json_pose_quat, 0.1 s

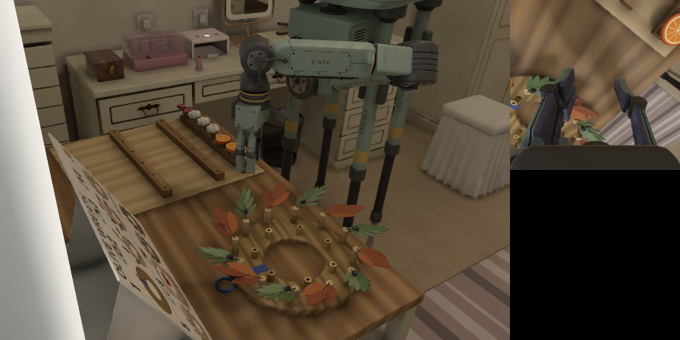R 589 105 125, 1 2 -100, -94 -35 -2, 53. Base. Camera 1293 723 672, -65 -55 -52, -67 74 5
{"arm": {"position": [0.589, 0.105, 0.125], "rotation": [0.010, -0.823, 0.568, 0.000], "gripper": 0.053}, "base": [0.000, 0.000, 0.000]}

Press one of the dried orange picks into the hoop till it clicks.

{"arm": {"position": [0.543, 0.054, 0.124], "rotation": [0.000, -0.754, 0.657, 0.002]}}
